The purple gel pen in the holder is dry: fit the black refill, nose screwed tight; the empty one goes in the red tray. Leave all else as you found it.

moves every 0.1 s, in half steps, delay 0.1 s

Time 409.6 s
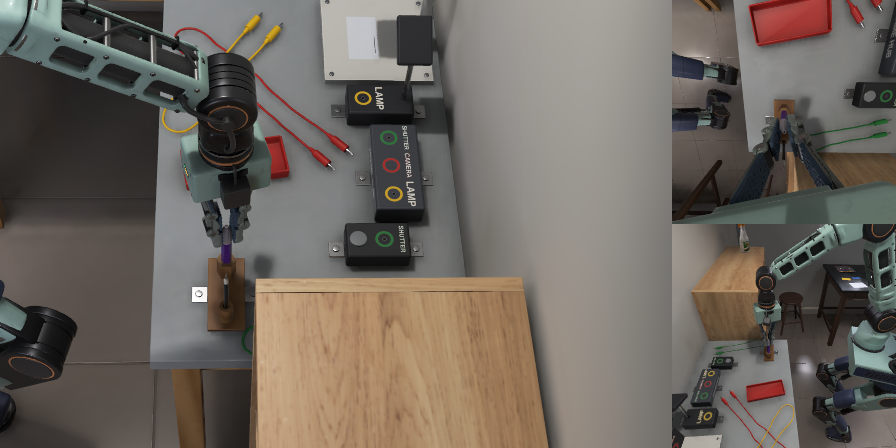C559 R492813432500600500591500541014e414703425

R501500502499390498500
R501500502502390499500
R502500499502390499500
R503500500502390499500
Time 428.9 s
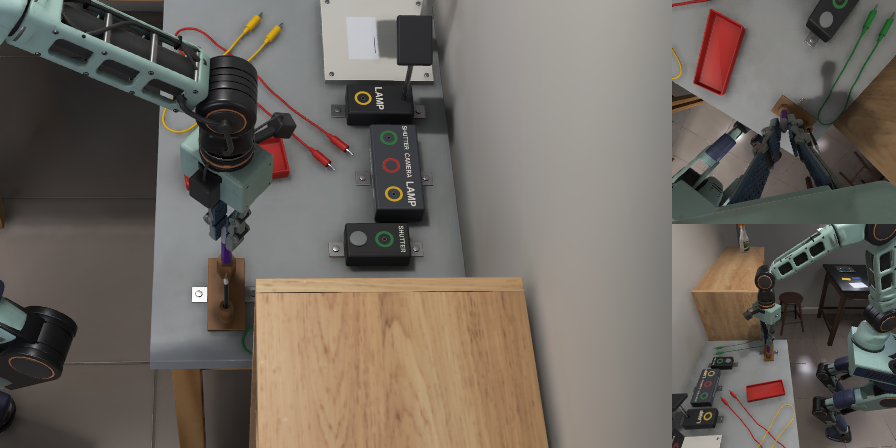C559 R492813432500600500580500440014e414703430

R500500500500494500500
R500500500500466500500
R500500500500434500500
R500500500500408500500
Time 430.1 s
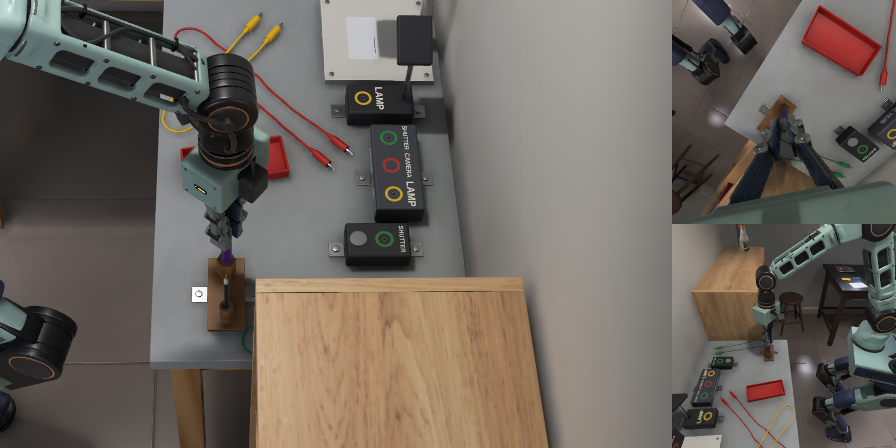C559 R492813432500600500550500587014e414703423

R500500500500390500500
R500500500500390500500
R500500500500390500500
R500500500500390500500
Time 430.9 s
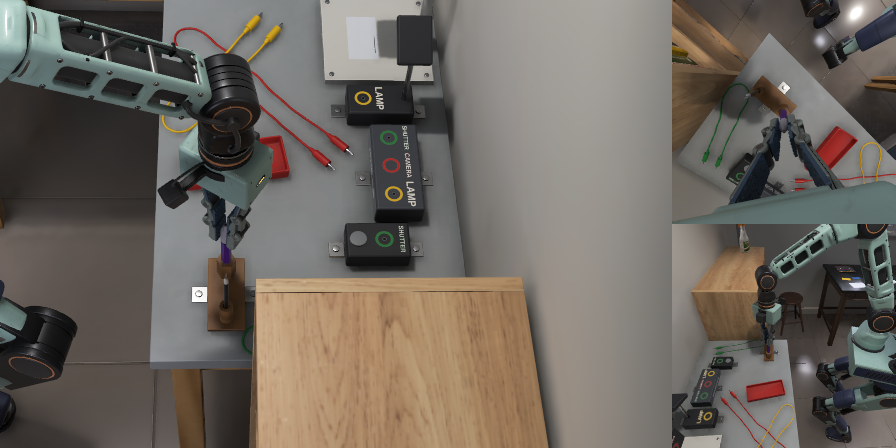C559 R492813432500600500409500541014e415704415

R500500500502392499500
R500500500503392500500e506508468
R500500500500390500500
R502500499500392500500
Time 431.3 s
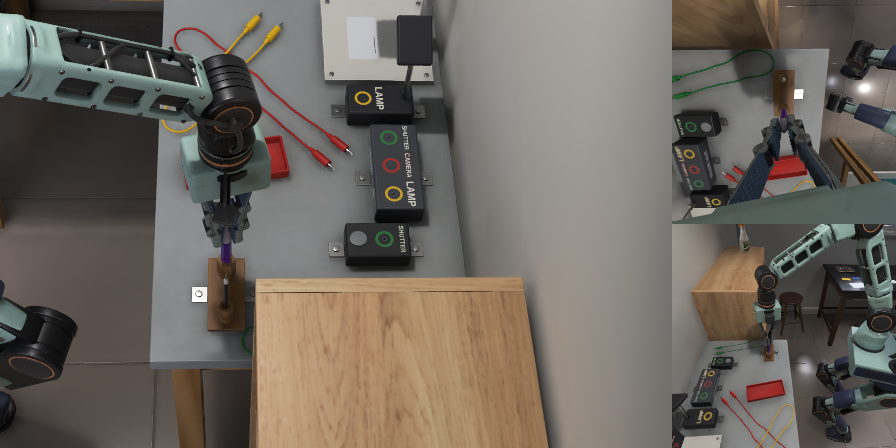C559 R492813432500600500408500461014e416706410

R500500500500398500500
R500500500502418499500
R498498501502442499500
R500488500500468500500
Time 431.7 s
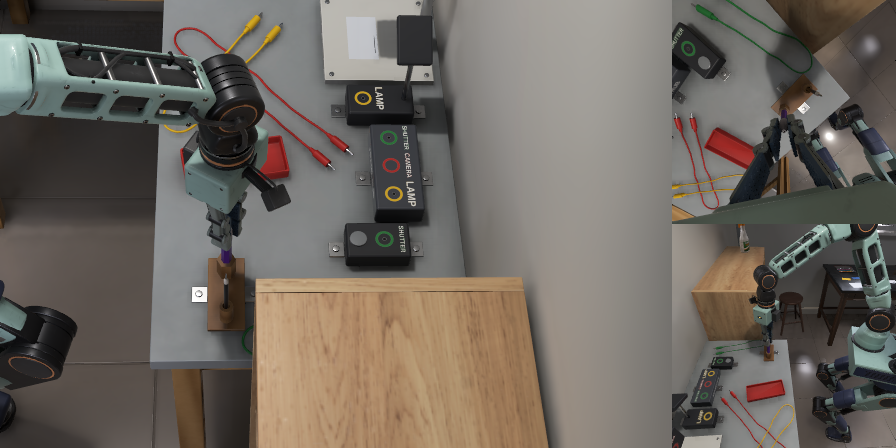C559 R492813432500600500458500409014e417707404

R501476502
R500472500
R500474500
R500484500
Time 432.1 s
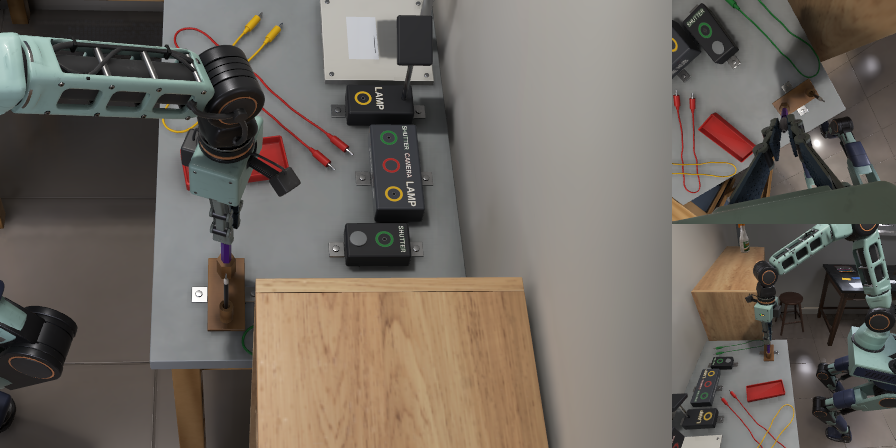C559 R492808432500600500471500404014e415707404

hold
hold
hold
R500480500
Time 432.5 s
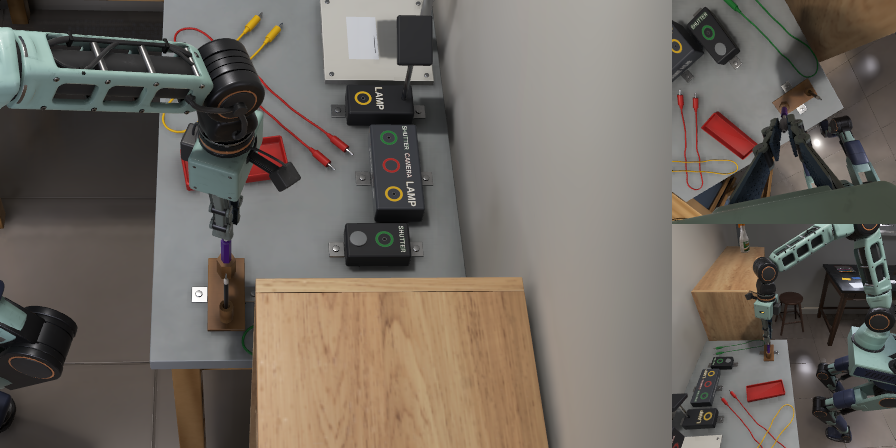C559 R492806432500600500471500404014e415706404

R502464503
R510462513
R519476523
R533490541
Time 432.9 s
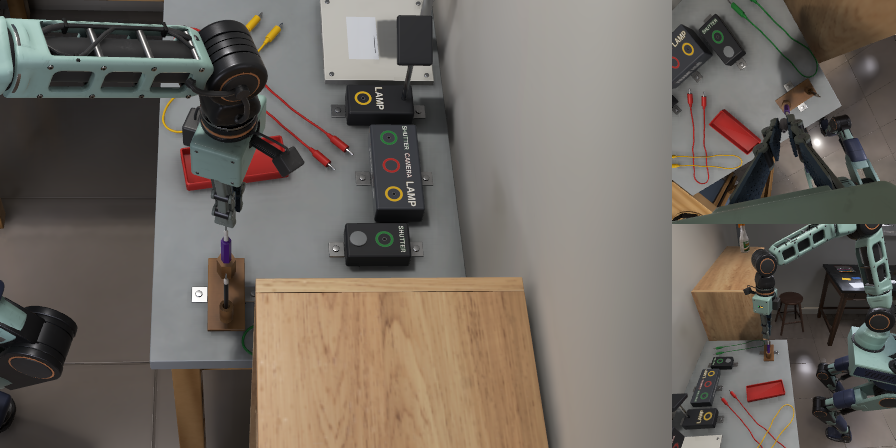C559 R494800434500600500471500404014e414705405

R540504550
R535524547
R525544534
R515568516
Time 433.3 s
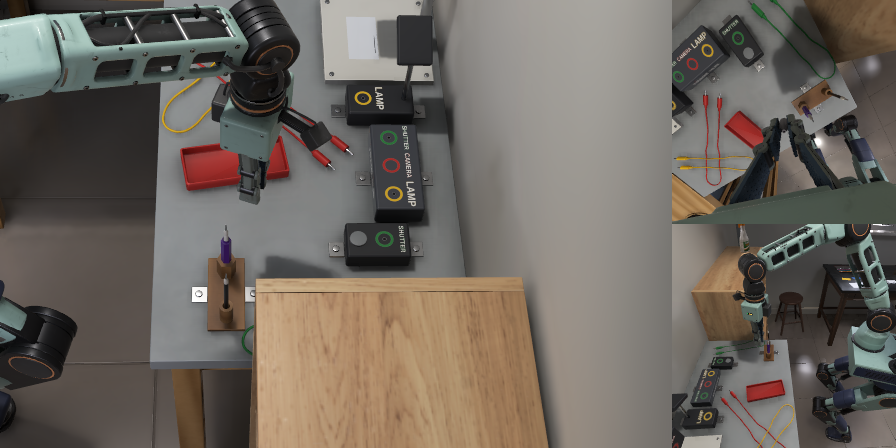C559 R501802443499600500471500404014e423710408

R505586506
R500594500
R497596500
R500584500
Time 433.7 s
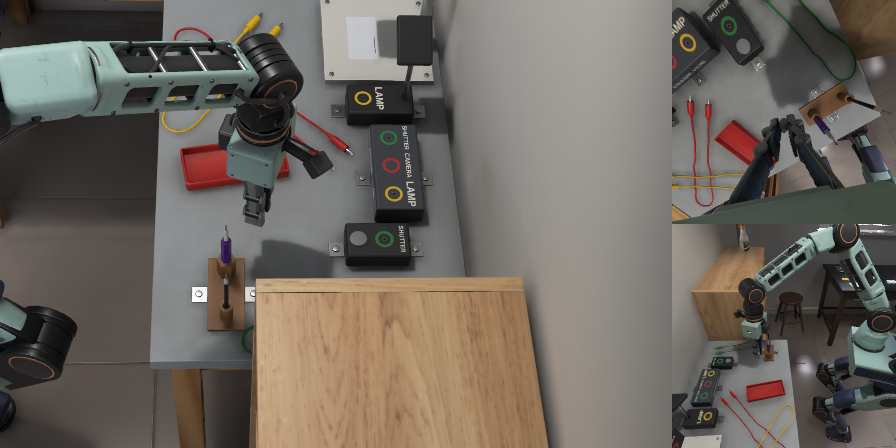C559 R502821445500600500471500404014e430716408

R500564500
R498544501
R499530498
R500514500
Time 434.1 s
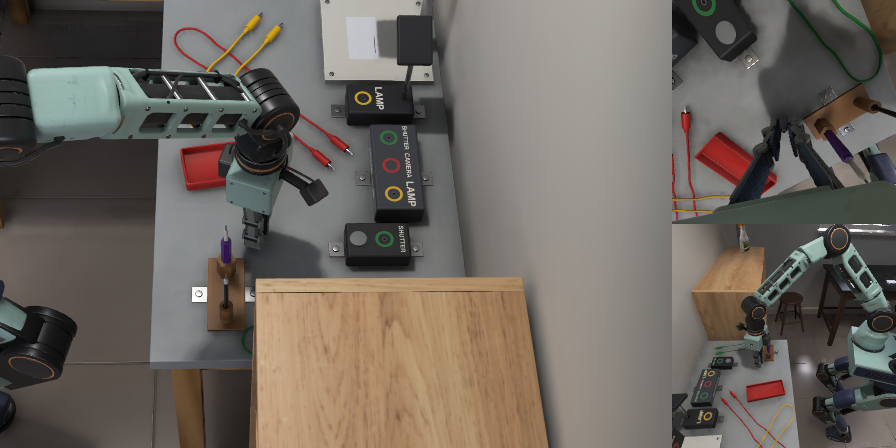C559 R502834445500600500471500404014e436721407

R500506500500500500513
hold
hold
hold
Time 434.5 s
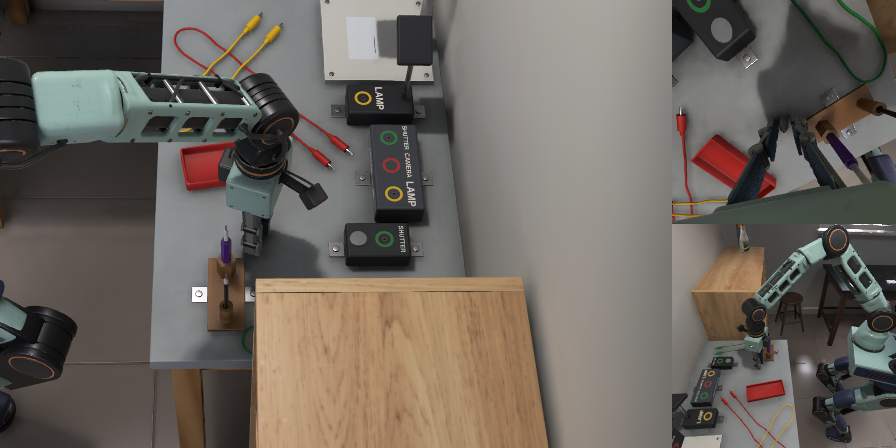C559 R502836445500600500471500404027e437722407

hold
hold
R500478500
R500454500
R497430502497502500500
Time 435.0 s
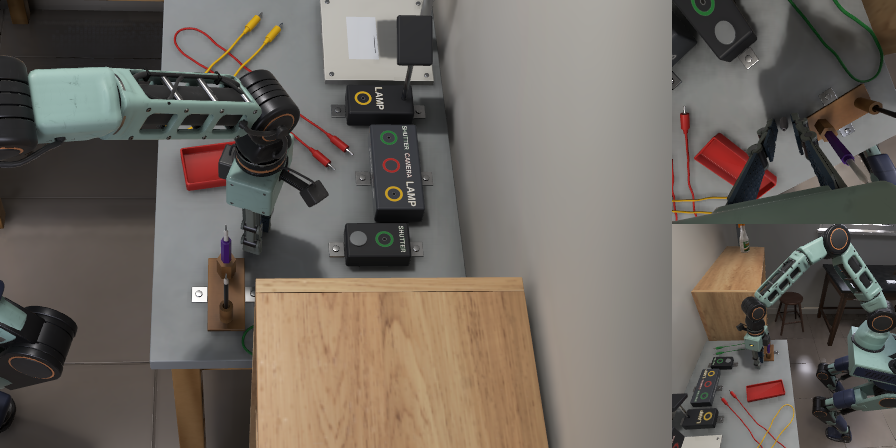C559 R502831445500600500471500404027e435720407

R495420504492504499500
R491418504477508489500
R486428505464514482497
R478438504463516470500
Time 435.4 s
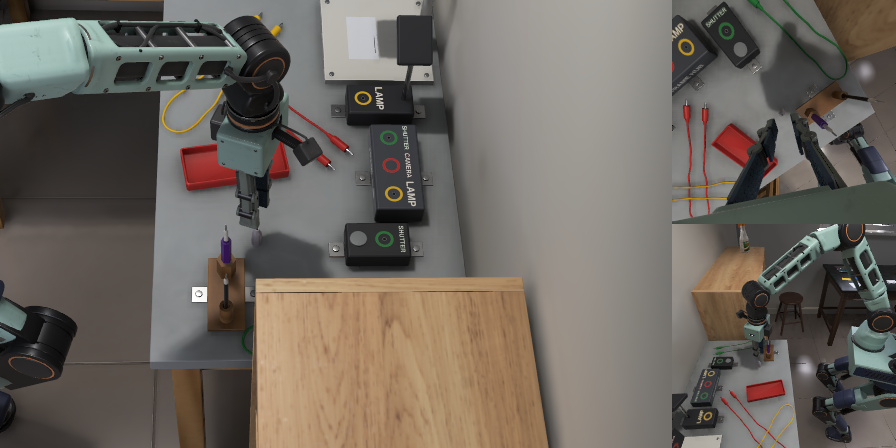C559 R501816445505599488466491406027e428713412

R470446497466516461500
R459460488474514455500
R452480483483510450500
R449496478493506448500
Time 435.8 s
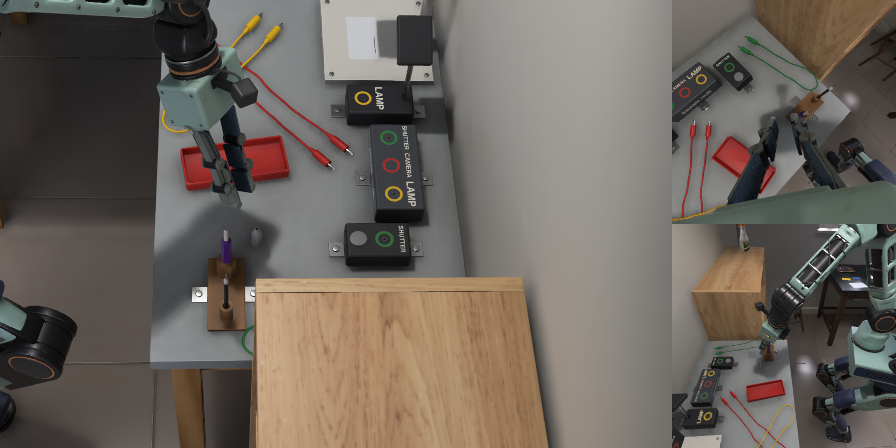C559 R493806444532588465451484414024e411702425

R451506477500504450500
R461514474502502466500
R481520474502502486500
R504522475
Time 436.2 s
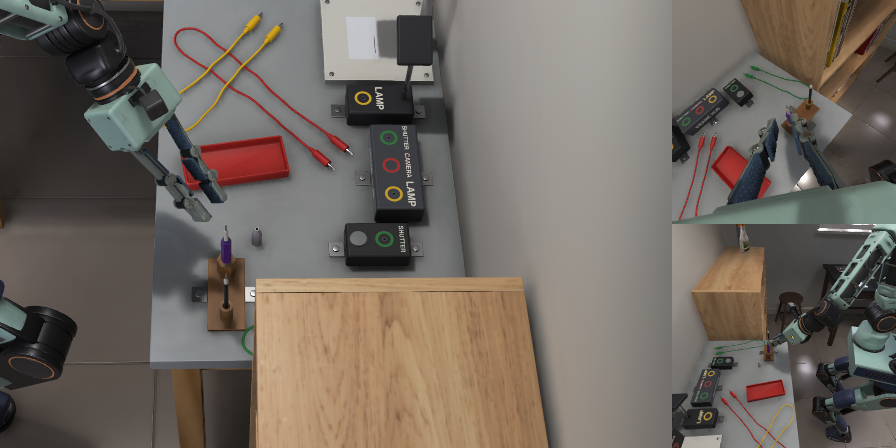C559 R484808438557574464447500415024e392695428

R518522477
R526520481
R524516485
R513508490
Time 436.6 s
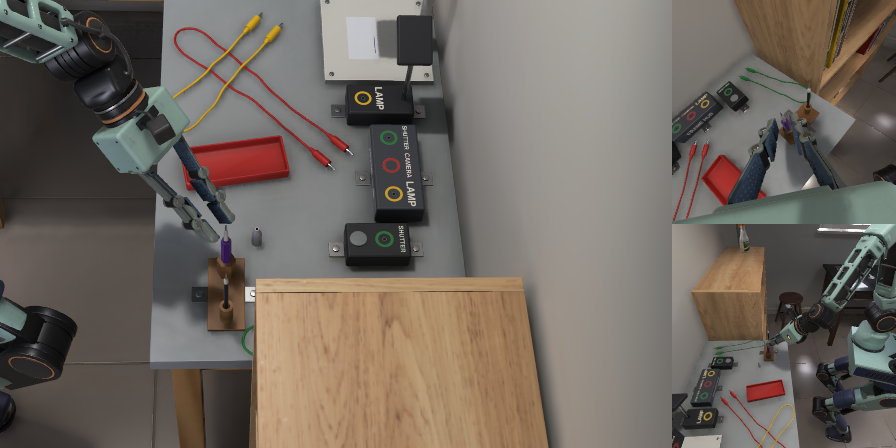C559 R488812434557574464446500416024e396696428

R505502496
hold
hold
R500498500500500500492
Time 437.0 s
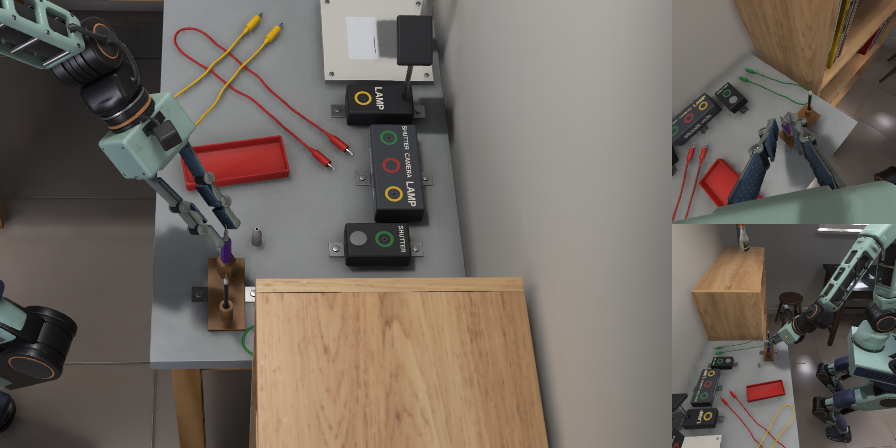C559 R489812434557574464446500416024e398697427

R500498503500500500483
hold
hold
hold
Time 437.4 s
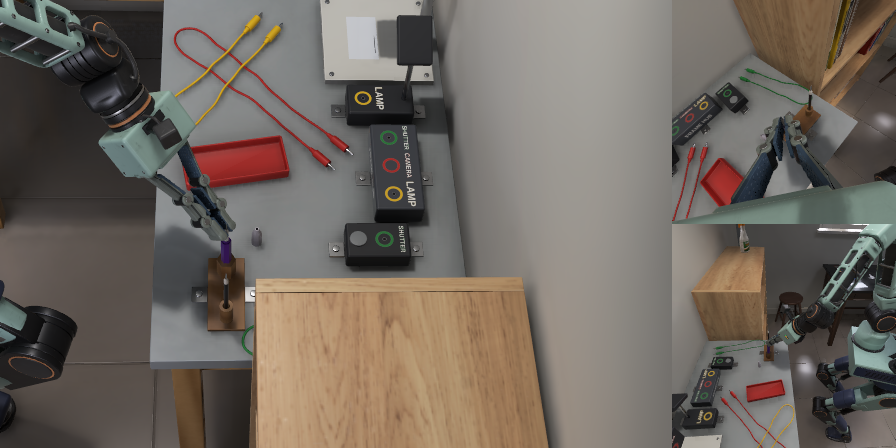C559 R489812434557574464446500416006e398697427

hold
R500500500500500500497e505502486
Re509502478
Re512504476
Re512504476
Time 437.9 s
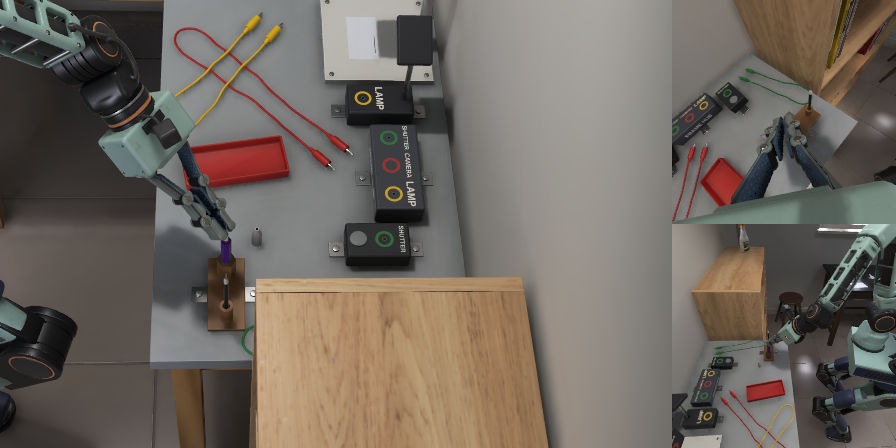C559 R489812434557574464446500416005e399697425

Re513504473
Re516506471
Re518508467
Re520510463
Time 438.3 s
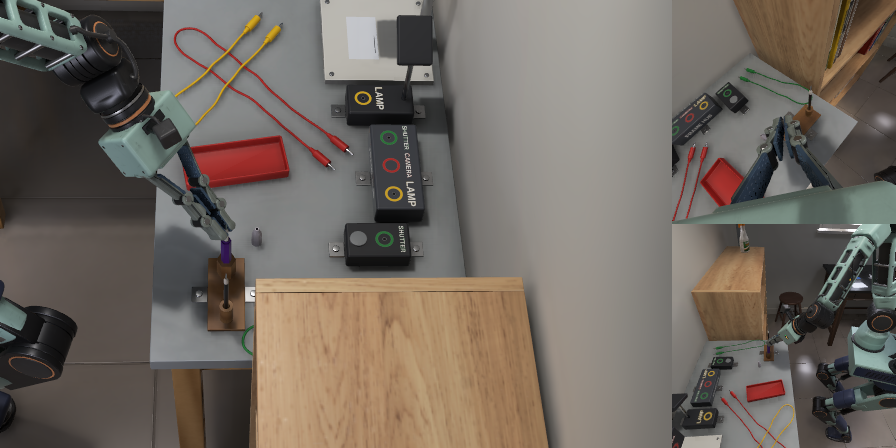C559 R489812434557574463446499416005e402698419

Re523514458
Re525516454
Re530520450
R501494502e524520452
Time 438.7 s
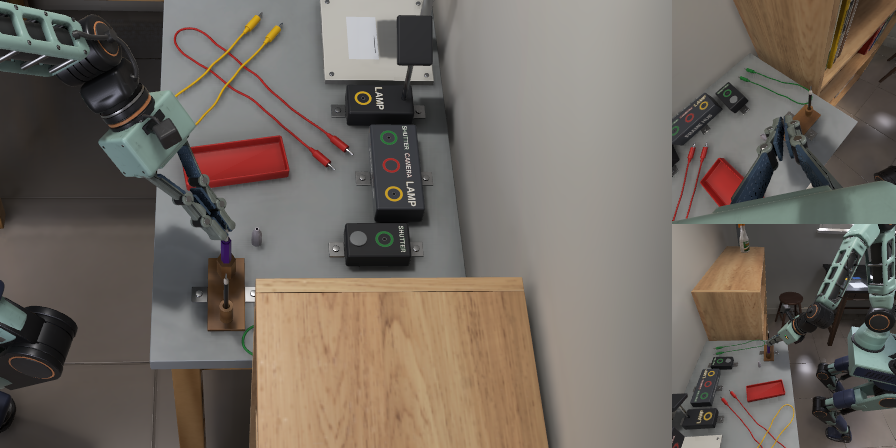C559 R489812434556574463446499416005e409703407

R501474502e493504473
R500450500e459484498
R500428500e434470512
R502414499e427470512
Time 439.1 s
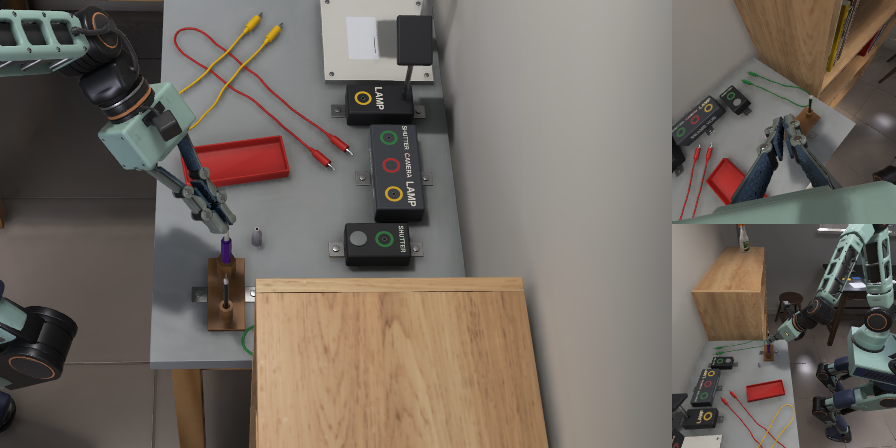C559 R489804434556574464446500416005e402700405

R500414500e437480502
R501420502500500497500e454490492
R499446508e477496492
R497478520505504496500e492496506
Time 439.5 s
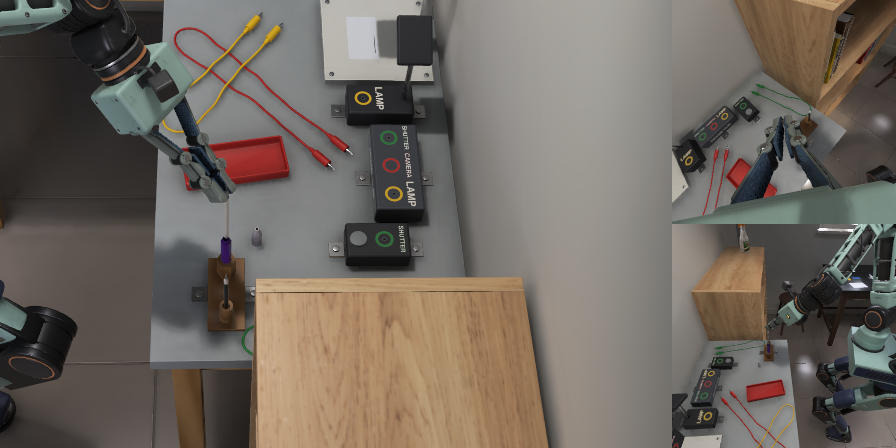C559 R489788434557574464446500416005e393698405

R495512536520518487500
R490536547541536477500
R490546550557548470500
R490548547569556469500
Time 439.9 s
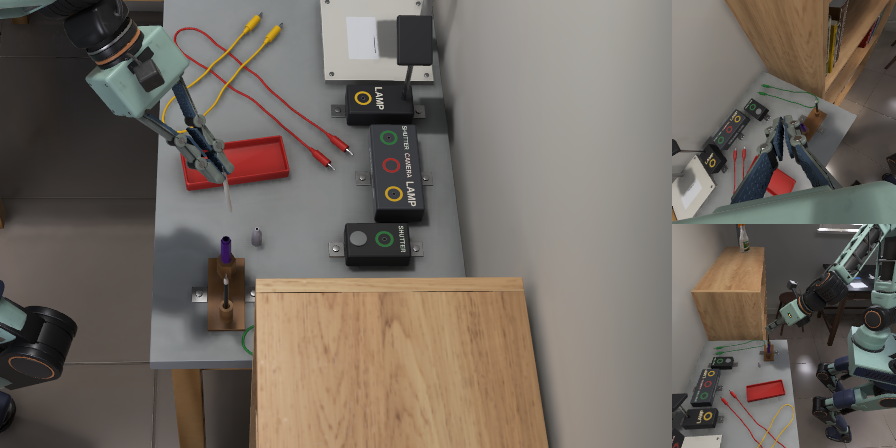C559 R488789441559574468436519425005e390696410

R491544544571556472500
R492542543569554476500
R494540542568552482500
R494540542568550484500
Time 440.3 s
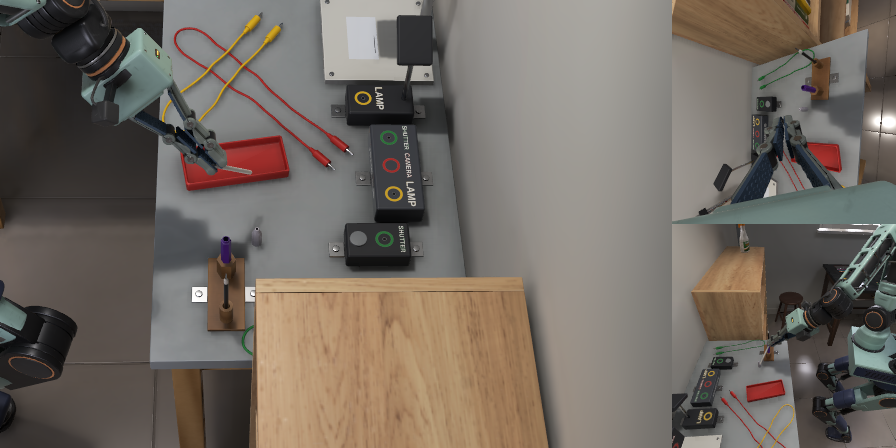C559 R486799451565573480424561476005e385694423

R493544538570550488500e543508473
R491542539570550490500e547512470
R493542538572552494500e555516469
R493546540576554498500e565522464
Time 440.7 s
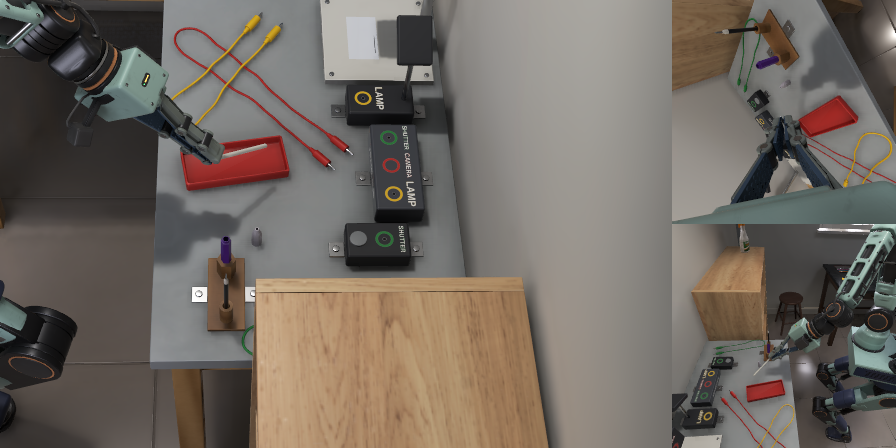C559 R485808460568573493434565538005e393696418

R493548540578556502500e580532453
R493550540579558506500e594548442
R493552540574554510500
R492550536555538507500
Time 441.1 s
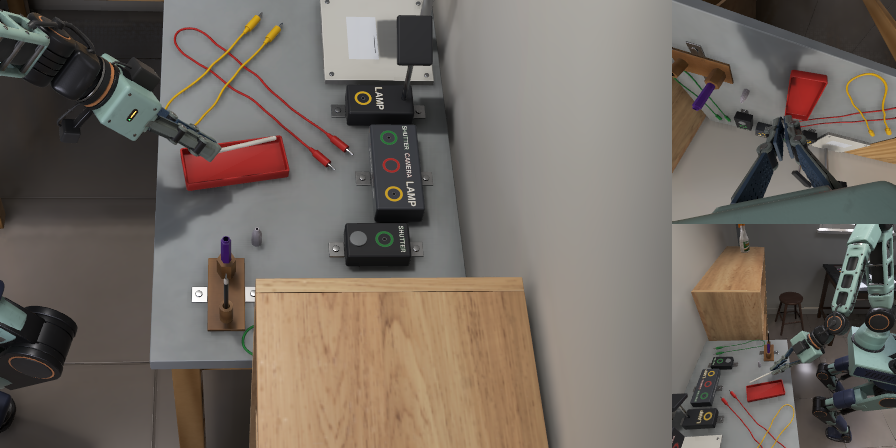C559 R483818469568573507461527588005e410703409

R493538528528520504500
R495522516512508503500
hold
hold
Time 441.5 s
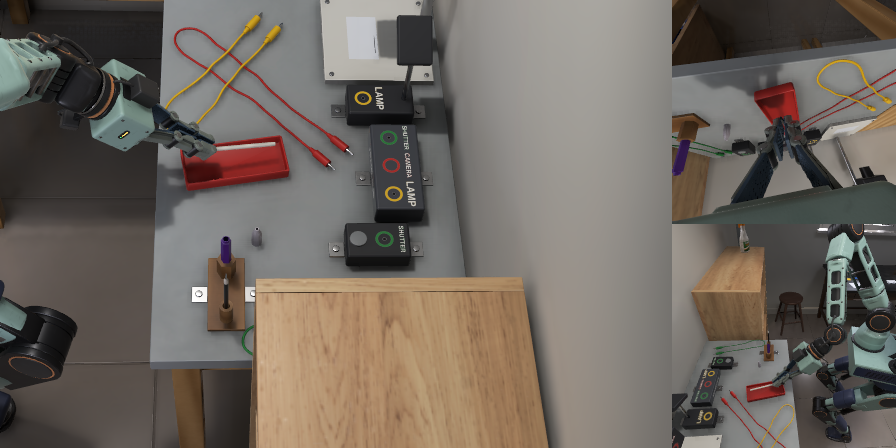C559 R482827475567572515479500598005e426713403

hold
R502516499500502500500
R503532498
R503536498
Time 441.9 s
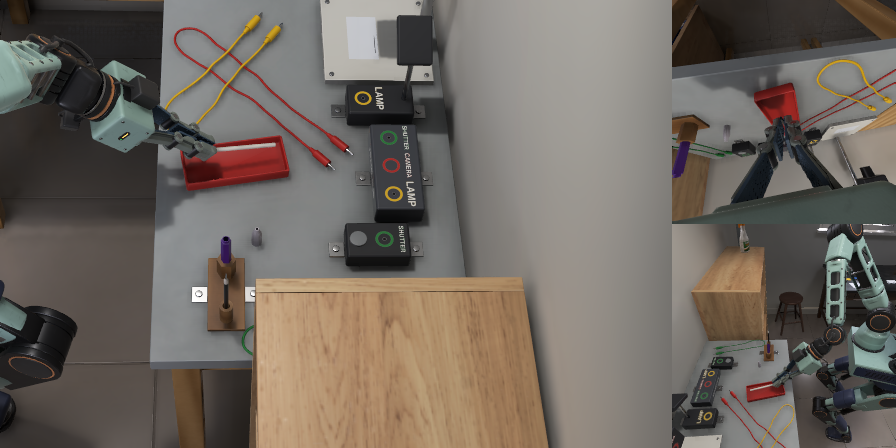C559 R482829475567573514480500598005e430716403

R502528499
R500516500
R500508500500500500508
hold
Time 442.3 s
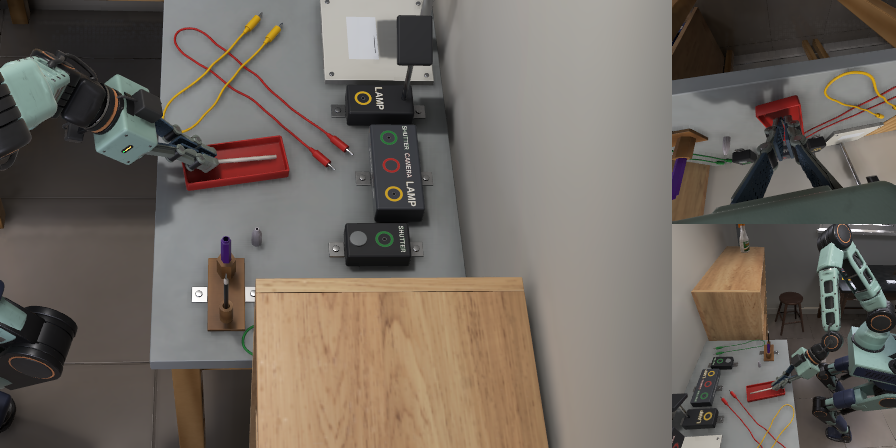C559 R482834474567572514480500598005e434720403

hold
hold
hold
hold
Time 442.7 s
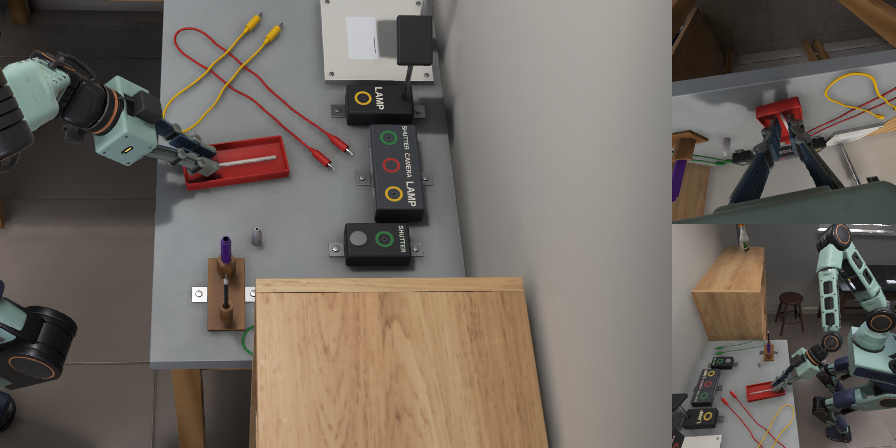C559 R482834474567572514480500598014e434720403

R497478500500504500500
R492454496500510500500
R487430490500522500500
R488422481498532501500
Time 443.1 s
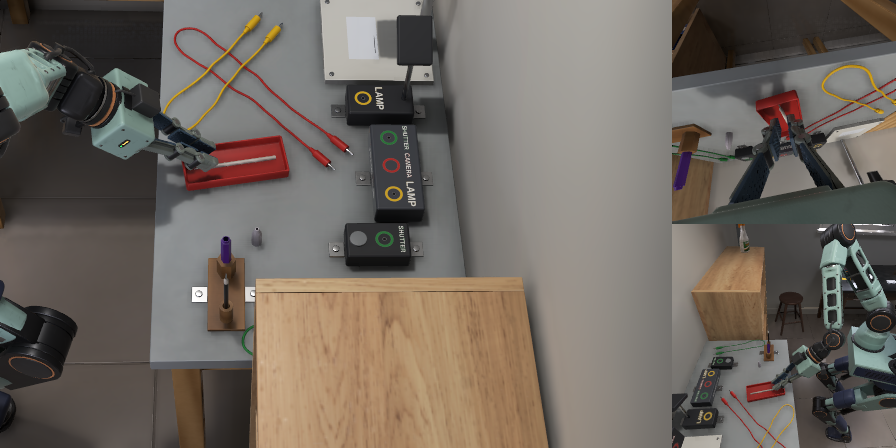C559 R482829474568572512483500599014e429716404

R491426462498540501500
R495440439500544500504
R502456412500548500500
R506468394498552501505e452480496
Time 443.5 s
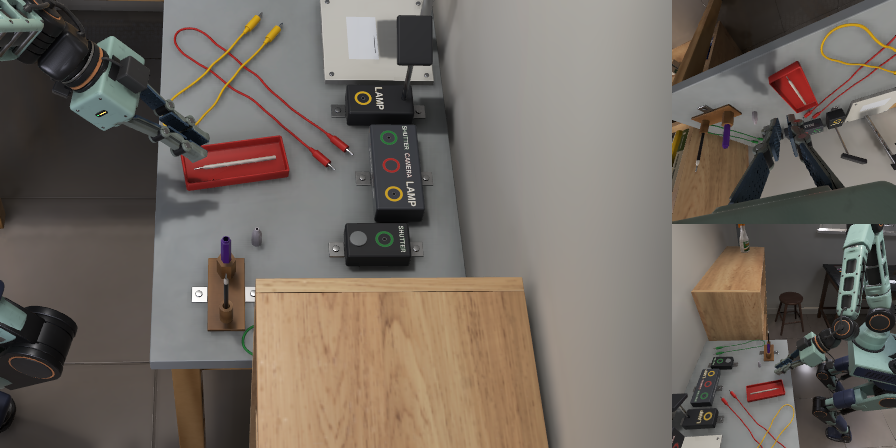C559 R479813463568573490515500599018e408702409

R509474384500556503500e464488492
R507474382500556500500e472490493
R508476390500550500500
R509482401500540500503
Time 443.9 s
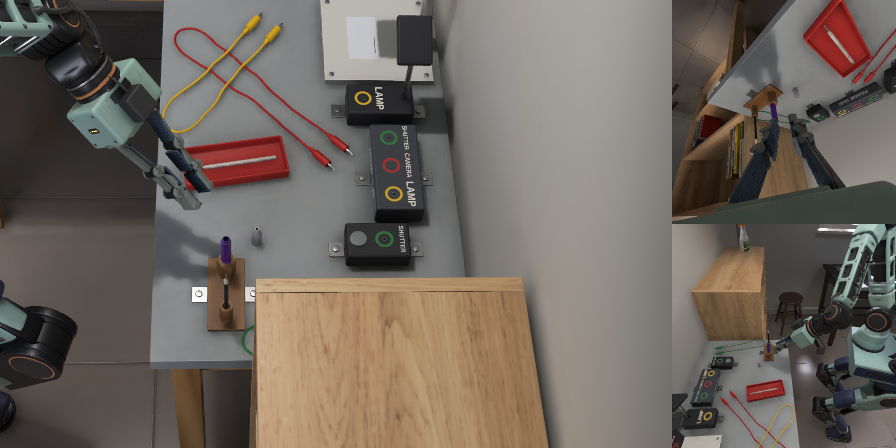C559 R481807441559574467549500587020e402700408

R513494423498524501500
R517504445
R520514463e515510479
R521518472499500498500e523514478
